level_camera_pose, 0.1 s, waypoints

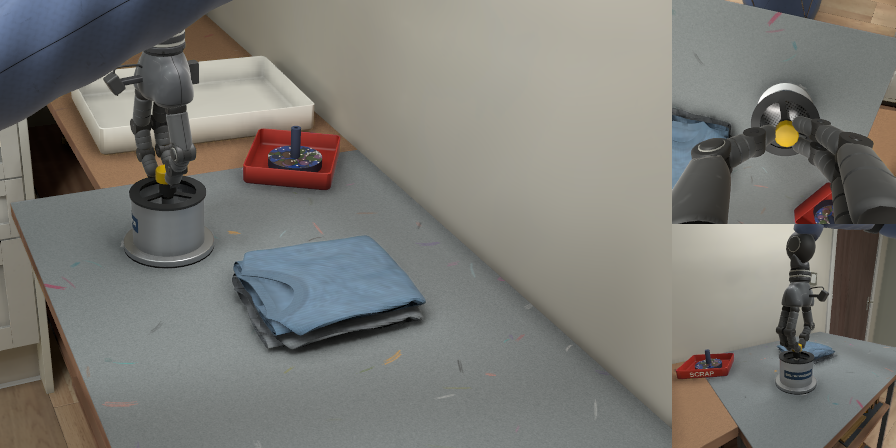R -210 646 1336, 0 100 0, -53 0 85, 20, tips 0 -21 175, 15 20 177, -15 22 177. Camera 776, 2 48 88, 100 -5 0
R448661584500600500447500585020t500500500i500500500m500500500

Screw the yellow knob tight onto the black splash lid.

R448662584500600500444500583006t500528487i500478492m500476491
